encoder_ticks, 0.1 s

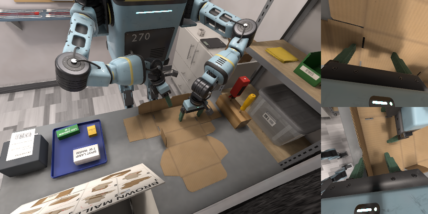R joints 92 26 -106 126 45 -65 23, 350 -5 72, 32 34 -88, 95 -10 31, 55. L joints 103 19 -121 93 90 -59 68, 446 90 15, 0 0 -100, -9 -100 0, 100. Torso joints 501. Base. Camera 793 -343 673, -53 37 -76, 44 89 12
3093,2349,841,3483,2562,1310,2312,55,3223,2262,671,3101,3074,1372,2824,100,501,0,0,2048

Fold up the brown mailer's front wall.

3108,2362,856,3373,2695,1397,2191,40,3208,2259,666,3091,3070,1383,2810,100,500,0,0,2048
